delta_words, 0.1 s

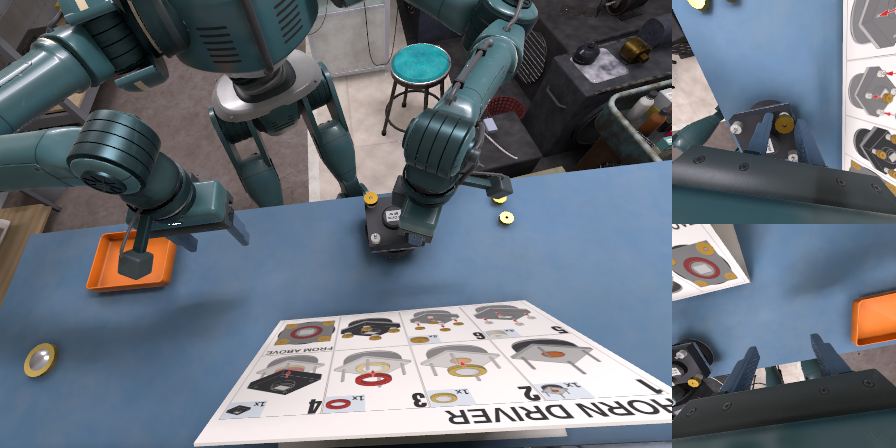R -236 423 197, -1 100 1, -100 -1 -8, 72. L 74 496 233, 0 100 -1, -37 -1 -93, 31. Base. Camera 587, -12 89 45, 99 13 0

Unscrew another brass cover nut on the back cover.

R right 0 L right 0 cw 30 tipright 1 B500500500
